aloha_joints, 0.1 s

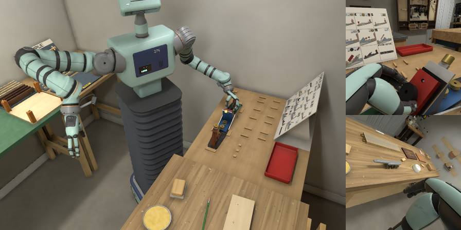R joints 30 114 -28 118 -122 73 -136, 394 -465 421, 1 0 -100, 87 -50 0, 81, tips 13 -10 103, 18 89 104, 3 90 105. L joints -39 25 22 100 110 -48 -11, 212 431 72, 35 -60 -72, -89 -44 -7, 24, tips 14 -22 104, 19 -60 104, 5 -56 105. Torso joints 432. Base. Camera 1144 -491 1081, -68 37 -63, 51 86 -5
[-0.677, 0.438, 0.381, 1.741, 1.927, -0.836, -0.185, 0.30, 0.014, -0.022, 0.104, 0.019, -0.060, 0.104, 0.005, -0.056, 0.105, 0.525, 1.983, -0.486, 2.055, -2.123, 1.277, -2.382, 1.00, 0.013, -0.010, 0.103, 0.018, 0.089, 0.104, 0.003, 0.090, 0.105, 0.432, 0.000, 0.000, 0.000]

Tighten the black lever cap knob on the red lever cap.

[-0.544, 0.383, 0.503, 1.524, 2.315, -1.269, -0.713, 0.11, 0.014, -0.040, 0.098, 0.019, -0.050, 0.102, 0.005, -0.043, 0.100, 0.525, 1.987, -0.487, 2.055, -2.118, 1.273, -2.382, 1.00, 0.013, -0.010, 0.103, 0.018, 0.089, 0.104, 0.003, 0.090, 0.105, 0.431, 0.000, 0.000, 0.000]
